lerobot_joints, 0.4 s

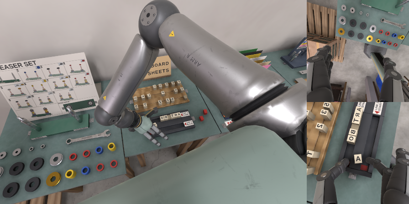R joints 98 -7 -134 108 -74 3 11, 388 -137 867, 6 -51 -86, -99 -15 2, 42, tips 0 -32 145, 23 93 137, 0 28 147, -23 95 135. L joints 11 129 -4 127 -72 36 -143, 347 445 1176, 0 0 -100, 0 -100 0, 126, tips 0 76 145, 23 -74 147, 0 -74 147, -23 -74 147. Torso joints 794. Base. Head -23 56. Camera 119 -25 1509, 51 -22 -83, -39 -92 0
{"right_j1.pos": 98.5, "right_j2.pos": -7.0, "right_j3.pos": -134.4, "right_j4.pos": 107.5, "right_j5.pos": -74.2, "right_j6.pos": 2.6, "right_j7.pos": 11.1, "right_grip.pos": 34, "right_thumb_x.pos": 0.0, "right_thumb_y.pos": -31.7, "right_thumb_z.pos": 144.9, "right_index_x.pos": 23.0, "right_index_y.pos": 93.1, "right_index_z.pos": 136.7, "right_middle_x.pos": 0.0, "right_middle_y.pos": 28.5, "right_middle_z.pos": 146.5, "right_ring_x.pos": -23.0, "right_ring_y.pos": 95.1, "right_ring_z.pos": 135.2, "left_j1.pos": 11.2, "left_j2.pos": 129.1, "left_j3.pos": -4.0, "left_j4.pos": 126.7, "left_j5.pos": -71.5, "left_j6.pos": 35.5, "left_j7.pos": -142.8, "left_grip.pos": 100, "left_thumb_x.pos": 0.0, "left_thumb_y.pos": 75.7, "left_thumb_z.pos": 144.9, "left_index_x.pos": 23.0, "left_index_y.pos": -74.1, "left_index_z.pos": 146.5, "left_middle_x.pos": 0.0, "left_middle_y.pos": -74.1, "left_middle_z.pos": 146.5, "left_ring_x.pos": -23.0, "left_ring_y.pos": -74.1, "left_ring_z.pos": 146.5, "t1.pos": 794.3, "forward.pos": 0.0, "left.pos": 0.0, "turn_left.pos": 0.0, "pan.pos": -23.1, "tilt.pos": 56.0}

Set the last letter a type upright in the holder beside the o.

{"right_j1.pos": 99.8, "right_j2.pos": -3.3, "right_j3.pos": -132.2, "right_j4.pos": 107.8, "right_j5.pos": -74.1, "right_j6.pos": 5.4, "right_j7.pos": 13.4, "right_grip.pos": 34, "right_thumb_x.pos": 0.0, "right_thumb_y.pos": -30.9, "right_thumb_z.pos": 144.9, "right_index_x.pos": 23.0, "right_index_y.pos": 102.1, "right_index_z.pos": 129.7, "right_middle_x.pos": 0.0, "right_middle_y.pos": 29.3, "right_middle_z.pos": 146.3, "right_ring_x.pos": -23.0, "right_ring_y.pos": 101.7, "right_ring_z.pos": 129.9, "left_j1.pos": 11.1, "left_j2.pos": 129.2, "left_j3.pos": -3.9, "left_j4.pos": 126.7, "left_j5.pos": -71.5, "left_j6.pos": 35.5, "left_j7.pos": -142.7, "left_grip.pos": 100, "left_thumb_x.pos": 0.0, "left_thumb_y.pos": 75.7, "left_thumb_z.pos": 144.9, "left_index_x.pos": 23.0, "left_index_y.pos": -74.1, "left_index_z.pos": 146.5, "left_middle_x.pos": 0.0, "left_middle_y.pos": -74.1, "left_middle_z.pos": 146.5, "left_ring_x.pos": -23.0, "left_ring_y.pos": -74.1, "left_ring_z.pos": 146.5, "t1.pos": 794.3, "forward.pos": -0.1, "left.pos": -0.1, "turn_left.pos": 0.0, "pan.pos": -22.9, "tilt.pos": 56.0}
